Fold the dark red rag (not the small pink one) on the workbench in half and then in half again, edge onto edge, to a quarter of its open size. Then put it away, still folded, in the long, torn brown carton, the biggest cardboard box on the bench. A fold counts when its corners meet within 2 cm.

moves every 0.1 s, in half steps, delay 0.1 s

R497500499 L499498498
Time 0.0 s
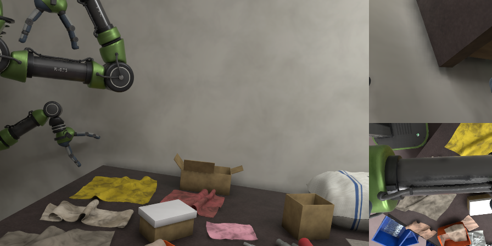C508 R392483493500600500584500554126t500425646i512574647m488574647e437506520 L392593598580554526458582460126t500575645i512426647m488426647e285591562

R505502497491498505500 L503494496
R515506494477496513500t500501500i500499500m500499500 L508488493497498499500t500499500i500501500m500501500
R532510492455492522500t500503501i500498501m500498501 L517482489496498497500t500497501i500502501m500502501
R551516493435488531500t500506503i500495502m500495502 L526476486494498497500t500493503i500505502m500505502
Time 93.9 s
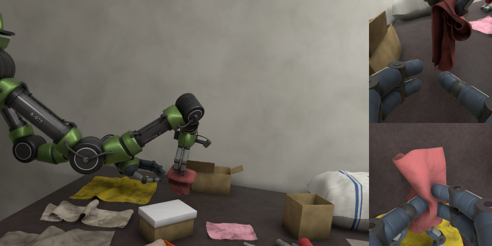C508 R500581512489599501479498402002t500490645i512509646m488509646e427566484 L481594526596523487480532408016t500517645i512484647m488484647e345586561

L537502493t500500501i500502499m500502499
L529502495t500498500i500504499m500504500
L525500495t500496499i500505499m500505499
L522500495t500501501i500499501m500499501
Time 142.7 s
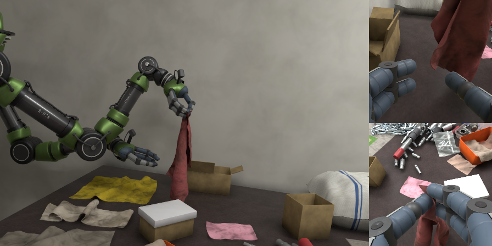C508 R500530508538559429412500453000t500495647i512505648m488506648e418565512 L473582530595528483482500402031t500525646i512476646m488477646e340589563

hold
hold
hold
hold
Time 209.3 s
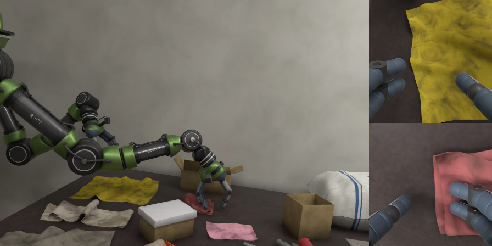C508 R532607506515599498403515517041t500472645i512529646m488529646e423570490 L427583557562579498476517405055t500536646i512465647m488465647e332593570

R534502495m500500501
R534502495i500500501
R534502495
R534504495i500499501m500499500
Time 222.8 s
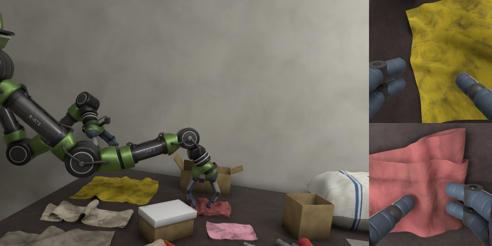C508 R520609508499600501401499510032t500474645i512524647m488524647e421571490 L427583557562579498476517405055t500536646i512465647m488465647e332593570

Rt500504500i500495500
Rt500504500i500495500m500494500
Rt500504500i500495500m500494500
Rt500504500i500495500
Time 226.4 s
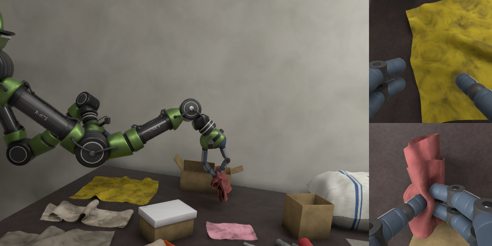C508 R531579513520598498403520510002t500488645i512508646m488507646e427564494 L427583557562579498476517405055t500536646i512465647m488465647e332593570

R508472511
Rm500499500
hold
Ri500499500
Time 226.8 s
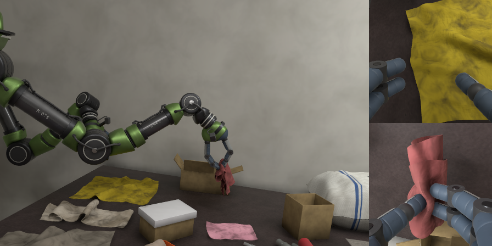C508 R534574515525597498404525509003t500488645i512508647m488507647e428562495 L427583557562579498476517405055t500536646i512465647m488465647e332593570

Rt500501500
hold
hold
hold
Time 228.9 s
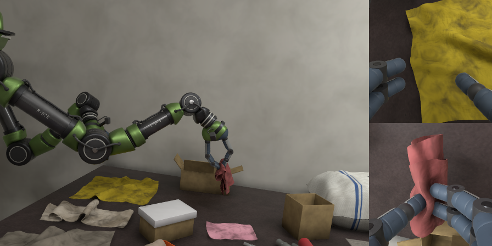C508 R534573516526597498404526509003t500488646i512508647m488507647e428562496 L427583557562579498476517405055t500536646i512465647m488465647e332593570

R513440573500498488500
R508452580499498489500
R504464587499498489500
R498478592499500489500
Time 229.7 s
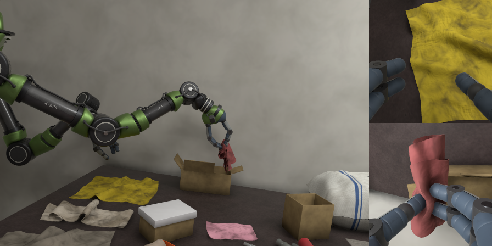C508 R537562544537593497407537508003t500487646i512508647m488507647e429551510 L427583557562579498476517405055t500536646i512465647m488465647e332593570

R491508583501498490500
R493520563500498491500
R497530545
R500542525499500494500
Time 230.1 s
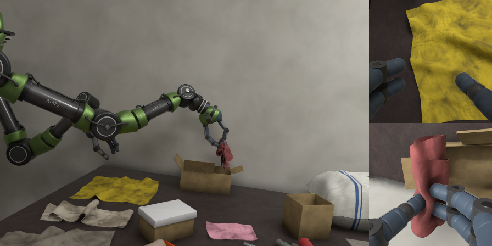C508 R537564558541591497409542507003t500487646i512508647m488507647e428547517 L427583557562579498476517405055t500536646i512465647m488465647e332593570

R502550512502500495500
R502556504502500495500
R503556501
R500540500
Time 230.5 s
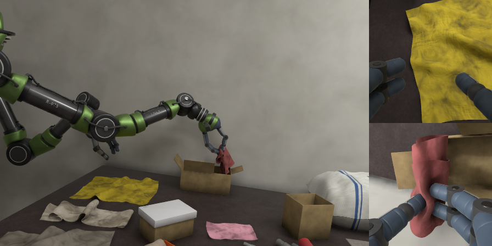C508 R538572560544590497411544508003t500487646i512508647m488507647e426549518 L427583557562579498476517405055t500536646i512465647m488465647e332593570

R500520500499500498500
R497504499
hold
hold
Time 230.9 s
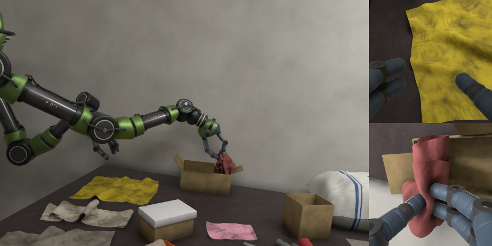C508 R538577560545589497411545507003t500488646i512508647m488507647e425550518 L427583557562579498476517405055t500536646i512465647m488465647e332593570

hold
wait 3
R500508500
R502520499
R502530499
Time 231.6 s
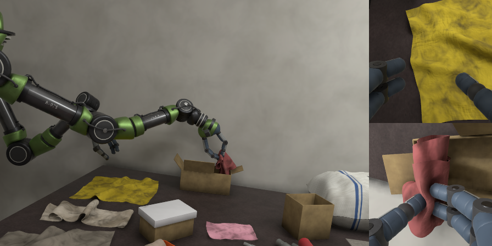C508 R538577560545589497411545507003t500488646i512508647m488507647e425551518 L427583557562579498476517405055t500536646i512465647m488465647e332593570

R502532499
R502534499
R504534498
R504534498
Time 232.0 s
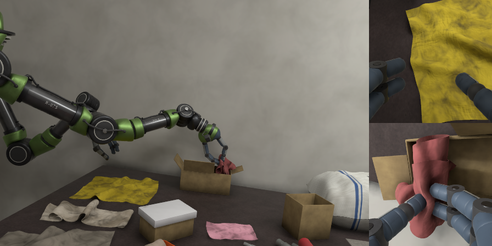C508 R539582560545589497411545507003t500488646i512508647m488507647e425551518 L427583557562579498476517405055t500536646i512465647m488465647e332593570

R502530499
R500520500
hold
hold
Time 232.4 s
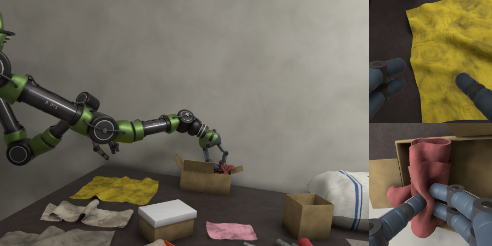C508 R540588560545589497411545507003t500488646i512508647m488507647e426551518 L427583557562579498476517405055t500536646i512465647m488465647e332593570

R497498499
hold
hold
hold
hold
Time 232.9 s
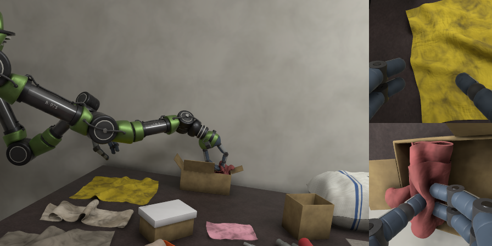C508 R540589560545589497411545507003t500488646i512508647m488507647e426551518 L427583557562579498476517405055t500536646i512465647m488465647e332593570

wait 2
R484502500499500503500
R470508500498500505500
R458512503498500508500
R455512502496500509500
R455512504497500511500
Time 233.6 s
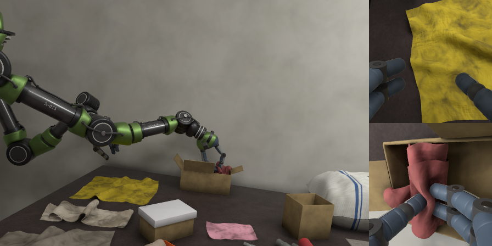C508 R536590560542591496410542507003t500488646i512508647m488507647e424553517 L427583557562579498476517405055t500536646i512465647m488465647e332593570

R457516501495500512500
R460518502494500515500
R464522501494500517500
R470522503494500519500
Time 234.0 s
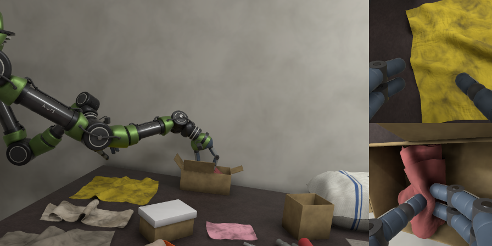C508 R529593561536593494407536506003t500488646i512508647m488507647e421557518 L427583557562579498476517405055t500536646i512465647m488465647e332593570

R471524502495500521500
R476524502494502519500
R479524503494502519500
R483524502495502516500
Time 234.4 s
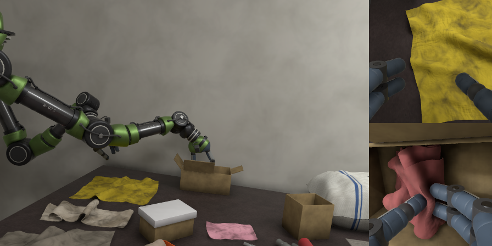C508 R525598561525596492404526506003t500488646i512508647m488507647e422555519 L427583557562579498476517405055t500536646i512465647m488465647e332593570

R485522501497500515500
R488516500
hold
hold
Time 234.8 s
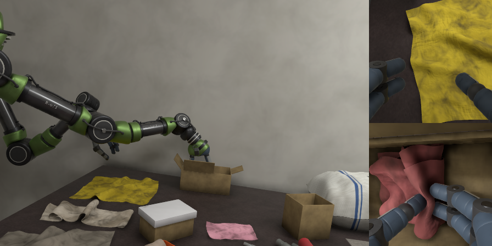C508 R522602562517598489402517506003t500488646i512508647m488507647e424551520 L427583557562579498476517405055t500536646i512465647m488465647e332593570

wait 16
Rt500499500i500502500m500501500
Rt500493500i500509500m500509500
Rt500488500i500515500m500516500
Rt500488500i500515500m500516500
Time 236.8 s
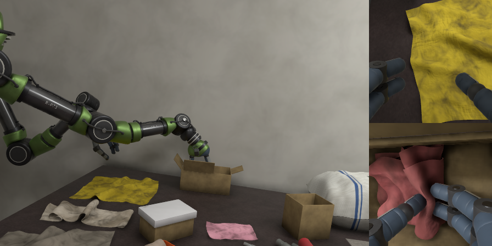C508 R522602562516598489402517506006t500486646i512510647m488509647e424551520 L427583557562579498476517405055t500536646i512465647m488465647e332593570

Rm500512500
hold
hold
hold
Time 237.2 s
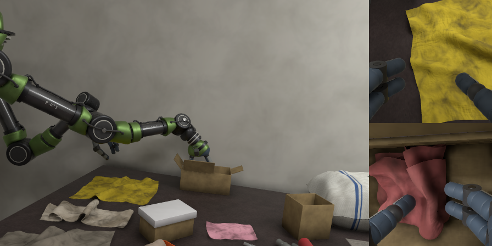C508 R522602562516598489402517506033t500475646i512524647m488524647e424551520 L427583557562579498476517405055t500536646i512465647m488465647e332593570

R499490498t500497500i500503500m500503500
R500482500t500499500i500501500m500501500
R502466499t500497500i500503500m500503500
R504452498497500499500
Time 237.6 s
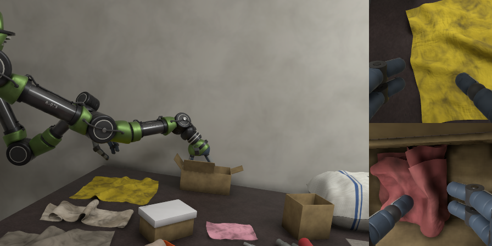C508 R522601562516598489402517505037t500473646i512526647m488526647e424551520 L427583557562579498476517405055t500536646i512465647m488465647e332593570

R505436497
R507426496496500497500
R510418492495500498500t500493500i500507500m500507500
R512412489490498499500t500499500i500501500m500501500
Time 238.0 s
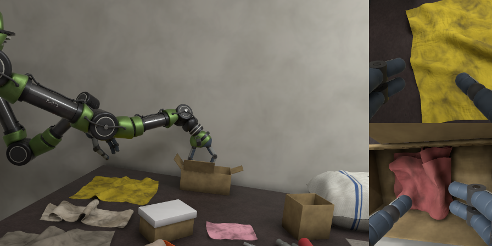C508 R523590561517598488402518505041t500471646i512528647m488528647e425548521 L427583557562579498476517405055t500536646i512465647m488465647e332593570

R515404485487498498500t500492500i500508500m500508500
R513402482486498499500t500488500i500512500m500512500
R509422484488498500500
R503454489
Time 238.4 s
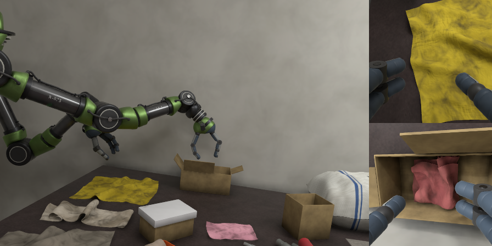C508 R526575559518597481402518503060t500461646i512538647m488538647e428541522 L427583557562579498476517405055t500536646i512465647m488465647e332593570

R500482496497500499500
hold
hold
hold
R496526502500492500500
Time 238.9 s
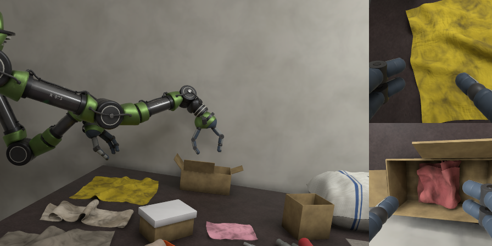C508 R527571558518596480402519502070t500456646i512543647m488543647e429538523 L427583557562579498476517405055t500536646i512465647m488465647e332593570

R498554505503486501500t500505499i500496499m500496499
R499578507503480501500t500503500i500497500m500497500
R499582507504478500500t500505500i500495500m500495500
R499582507504476500500t500501500i500499500m500499500
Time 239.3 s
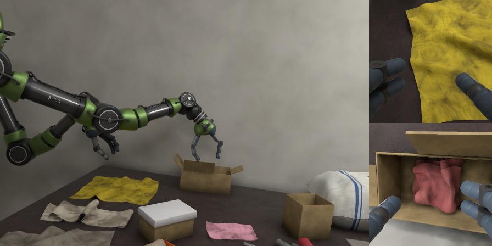C508 R527580559519597482402518495065t500459646i512540647m488540647e428542522 L427583557562579498476517405055t500536646i512465647m488465647e332593570

R498582505504478500500t500507499i500495499m500495499
R498574505503484501500t500503500i500497500m500497500
R500566504503490501500t500506500i500495500m500495500
R501558502t500512498i500490499m500490499
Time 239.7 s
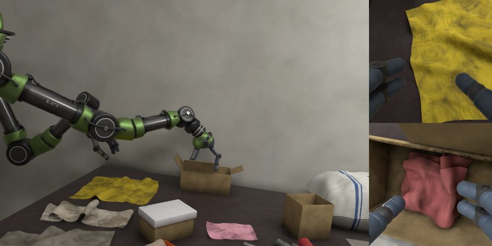C508 R527594560520597486403518484056t500464645i512536646m488537646e426549519 L427583557562579498476517405055t500536646i512465647m488465647e332593570

R503550501t500499500i500499500m500499500
R504540500i500502500
R504530500t500493501
R504522498
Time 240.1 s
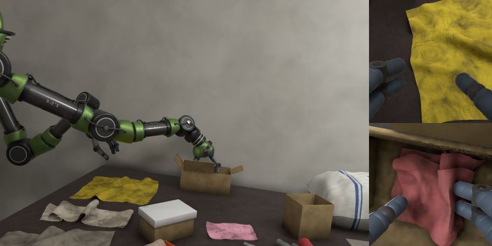C508 R528603561520597487403518483052t500465645i512534646m488534646e426548519 L427583557562579498476517405055t500536646i512465647m488465647e332593570

R502516499
R500508500
hold
hold
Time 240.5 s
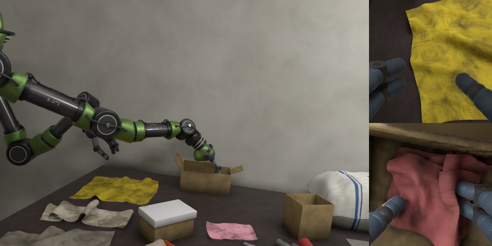C508 R529605561520597487403518483055t500463645i512535646m488535646e427546519 L427583557562579498476517405055t500536646i512465647m488465647e332593570

Rm500501500
R496500497
Rm500501501
hold
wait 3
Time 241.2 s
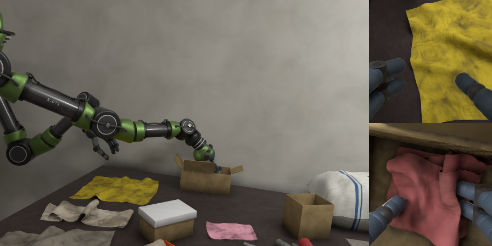C508 R529606561520597487403518483055t500463645i512535646m488535647e427546519 L427583557562579498476517405055t500536646i512465647m488465647e332593570

hold
Rt500498500i500503500m500504500
R496500500t500496500i500504500m500506500
R494500501t500496500i500505500m500508500
R491500500500502500500t500496500m500508500
R490500499t500496500i500504500m500510500
R490500499501504502500t500496500i500504500m500509500
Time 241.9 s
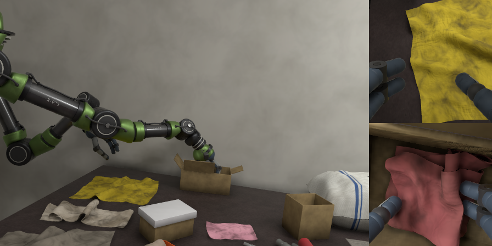C508 R528606561520597487403518483064t500459645i512540646m488540646e427546519 L427583557562579498476517405055t500536646i512465647m488465647e332593570

R488498500t500495500i500505500m500511500
R487498501501504502500m500510500
R487498501501502502500t500496500i500504500m500511500
R487500501501502502500t500496500i500504500m500510500
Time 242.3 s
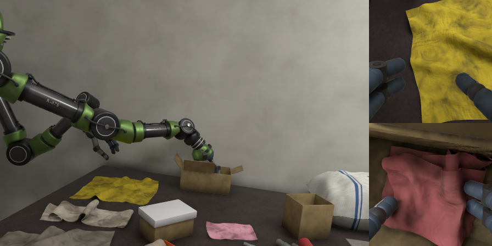C508 R527606561518597487403517485075t500454646i512544646m488548646e427547519 L427583557562579498476517405055t500536646i512465647m488465647e332593570

R488500500501502502500t500495500i500505500m500509500
R488500500501504502500t500495500i500505500m500508499
R487500498t500496500i500505500m500508499
R488500500501504502500t500495500i500505500m500508499
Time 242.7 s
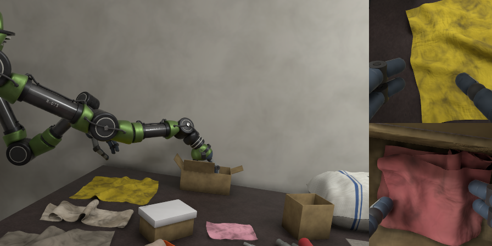C508 R526606561517598488402515487086t500449646i512549646m488555646e426548519 L427583557562579498476517405055t500536646i512465647m488465647e332593570

R490498499i500504500
R491498500501502502500t500495500i500505500m500506500
R493498499
hold
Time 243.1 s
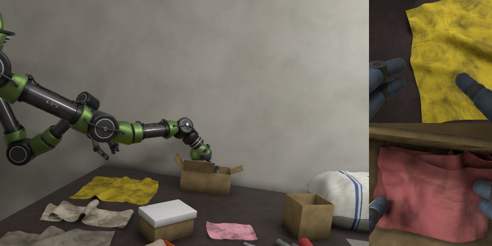C508 R524606561515598488402514488097t500444646i512555647m488561646e425549519 L427583557562579498476517405055t500536646i512465647m488465647e332593570

R495498498500502500500m500500501
Rm500499501
R497498499m500498501
Rm500497500
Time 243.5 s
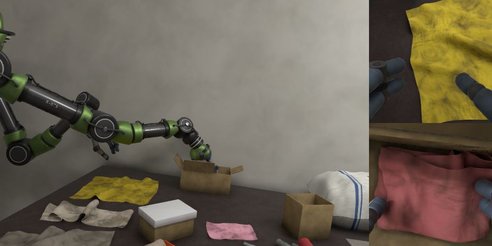C508 R524606561515598488402513489099t500443646i512556647m488561647e425549519 L427583557562579498476517405055t500536646i512465647m488465647e332593570

Rm500497500
Rm500496500
Rm500496500
R499490498
R499476498m500497501
R502456499
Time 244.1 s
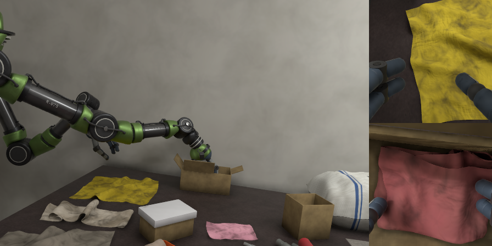C508 R524605561515598488402513489097t500443646i512556647m488557646e425549519 L427583557562579498476517405055t500536646i512465647m488465647e332593570

R504434498
R504418498m500501500
R505406497m500501500
R507398496
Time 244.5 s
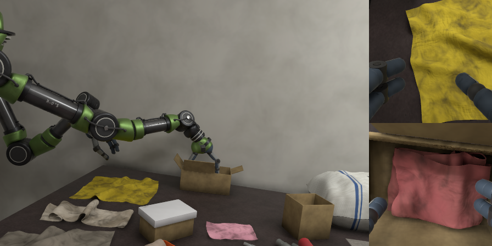C508 R525597561515598488402514489096t500443646i512556647m488556647e426548519 L427583557562579498476517405055t500536646i512465647m488465647e332593570

R509392495496498500500
R510390492491498500500
R511388492488498502500
R509406491489500501500
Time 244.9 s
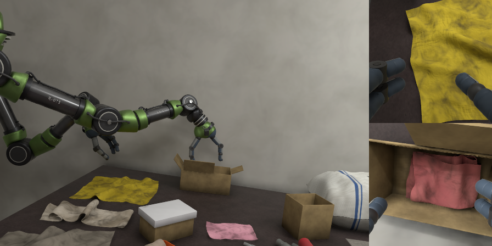C508 R527580560515598486402514488097t500443646i512556647m488557647e428542520 L427583557562579498476517405055t500536646i512465647m488465647e332593570

R503440494492500502500
hold
R497494499
hold
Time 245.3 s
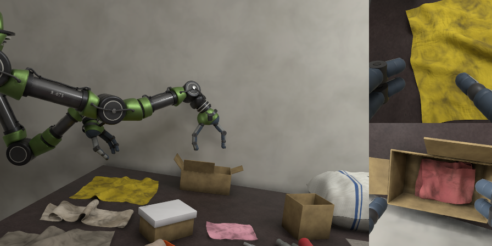C508 R528568559514597481401512488097t500443646i512556647m488557647e431534522 L427583557562579498476517405055t500536646i512465647m488465647e332593570

hold
R501506502503498494500t500503500i500497500m500497500
R502516504506498490500m500499500
R505526504507498487500t500512501i500491501m500492501
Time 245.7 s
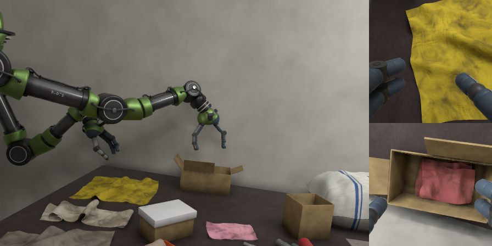C508 R528568559514597481402512487096t500443646i512556647m488556647e431534522 L427583557562579498476517405055t500536646i512465647m488465647e332593570

R505528504507498484500t500505500i500495500m500495500
R504526507507496484500t500504500i500495500m500492500
R504526507507496484500t500503499i500496499m500495499
R504526507507496484500t500504500i500495500
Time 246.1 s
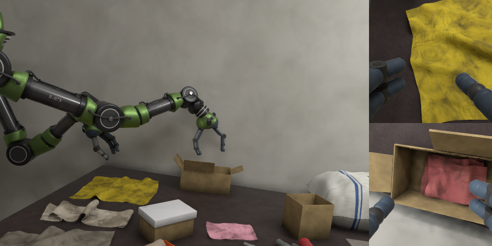C508 R530573560523596486403521486082t500451646i512549647m488550647e428542521 L427583557562579498476517405055t500536646i512465647m488465647e332593570

R506528506507498484500t500504500i500495500m500493500
R506528506507498484500t500505500i500495500m500495500
R506526506508498486500t500505500i500495500m500492500
R504526507508496486500i500495500m500495500
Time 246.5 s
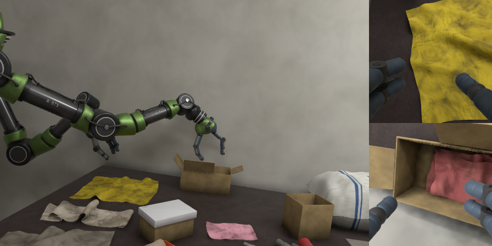C508 R531577562531594490406530486072t500455646i512544647m488543647e426549519 L427583557562579498476517405055t500536646i512465647m488465647e332593570

R506526506507496484500t500508500i500491500m500492500
R506528506507496484500t500505500i500495500m500495500
R506526506507498484500t500508500i500492500m500495500
R506528506508498486500m500495500
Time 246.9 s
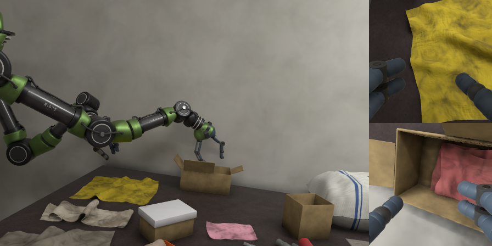C508 R533582563539592495409538485057t500462646i512536647m488536647e423555517 L427583557562579498476517405055t500536646i512465647m488465647e332593570

R506528506508498486500t500509500i500491500m500491500
R506528506506498490500t500505500i500495500m500495500
R506526506t500506500i500495500m500494500
R506526506t500506500i500495500m500494500
